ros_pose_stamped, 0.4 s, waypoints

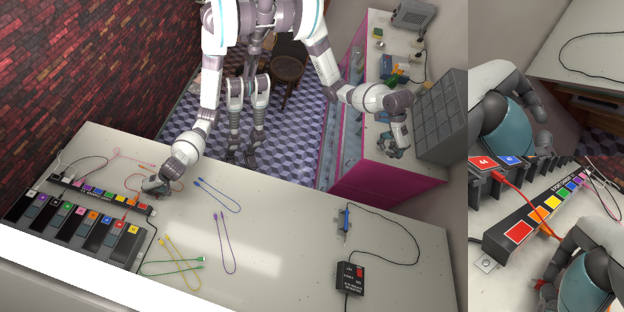R 545 -611 9, 11 0 -99, -32 -95 -3, 0, tips 24 46 133, 27 69 136, 9 55 79. L 622 482 202, 0 1 -100, -94 -34 0, 2, tips 24 -42 133, 27 -75 135, 9 -54 93. Base. Camera 1010 -382 1102, -48 15 -86, 22 97 5
right_pose: {position: {x: 0.5448, y: -0.6106, z: 0.0092}, orientation: {x: -0.986, y: 0.161, z: -0.053, w: 0.009}}
right_gripper: {position: 0.0000}
right_thumb: {thumb_x: 0.0240, thumb_y: 0.0457, thumb_z: 0.1329}
right_index: {index_x: 0.0272, index_y: 0.0688, index_z: 0.1356}
right_middle: {middle_x: 0.0090, middle_y: 0.0552, middle_z: 0.0794}
left_pose: {position: {x: 0.6215, y: 0.4819, z: 0.2015}, orientation: {x: -0.820, y: 0.572, z: 0.004, w: 0.005}}
left_gripper: {position: 0.0024}
left_thumb: {thumb_x: 0.0239, thumb_y: -0.0417, thumb_z: 0.1329}
left_index: {index_x: 0.0269, index_y: -0.0749, index_z: 0.1355}
left_middle: {middle_x: 0.0090, middle_y: -0.0540, middle_z: 0.0928}
base: {forward: 0.0000, left: 0.0000, turn_left: 0.000}

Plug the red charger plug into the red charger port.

right_pose: {position: {x: 0.5443, y: -0.6102, z: 0.0068}, orientation: {x: -0.986, y: 0.159, z: -0.054, w: 0.009}}
right_thumb: {thumb_x: 0.0240, thumb_y: 0.0447, thumb_z: 0.1329}
right_index: {index_x: 0.0272, index_y: 0.0698, index_z: 0.1356}
right_middle: {middle_x: 0.0090, middle_y: 0.0552, middle_z: 0.0793}
left_pose: {position: {x: 0.6212, y: 0.4819, z: 0.2021}, orientation: {x: -0.820, y: 0.572, z: 0.003, w: 0.006}}
left_gripper: {position: 0.0026}
left_thumb: {thumb_x: 0.0238, thumb_y: -0.0415, thumb_z: 0.1329}
left_index: {index_x: 0.0261, index_y: -0.0749, index_z: 0.1348}
left_middle: {middle_x: 0.0090, middle_y: -0.0540, middle_z: 0.0934}
base: {forward: 0.0000, left: -0.0001, turn_left: 0.000}
